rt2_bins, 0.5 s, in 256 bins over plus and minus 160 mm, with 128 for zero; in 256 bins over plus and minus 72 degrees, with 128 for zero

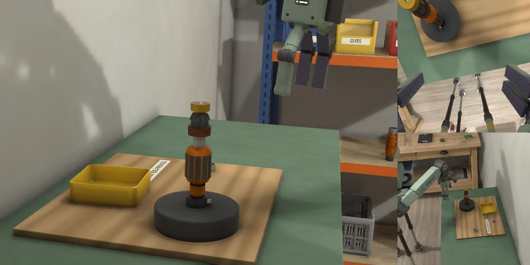R 541 -99 1030, 9 2 -100, -24 -97 -4, 120. Camera 501 691 1160, 21 -95 -24, -97 -23 3

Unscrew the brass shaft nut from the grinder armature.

0 141 169 136 129 129 129 85
